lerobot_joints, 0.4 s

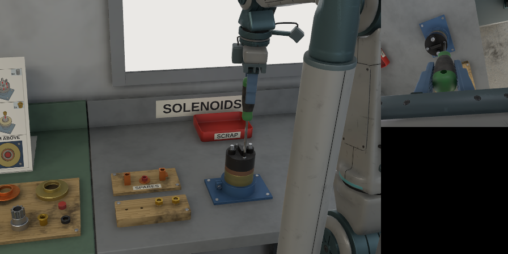R joints -13 5 4 103 -1 72 112, 458 118 278, 0 0 -100, -100 9 0, 32. Torso joints 497. Base. Camera -546 326 730, 88 -7 -47, -6 -100 3
{"j1.pos": -12.7, "j2.pos": 4.9, "j3.pos": 4.1, "j4.pos": 102.9, "j5.pos": -0.5, "j6.pos": 72.0, "j7.pos": 112.4, "grip.pos": 29, "t1.pos": 496.5, "forward.pos": 0.0, "left.pos": 0.0, "turn_left.pos": 0.0}

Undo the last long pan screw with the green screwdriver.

{"j1.pos": -10.4, "j2.pos": 5.0, "j3.pos": 6.5, "j4.pos": 103.1, "j5.pos": -0.6, "j6.pos": 71.8, "j7.pos": 63.8, "grip.pos": 20, "t1.pos": 496.2, "forward.pos": 0.1, "left.pos": 0.0, "turn_left.pos": 0.0}
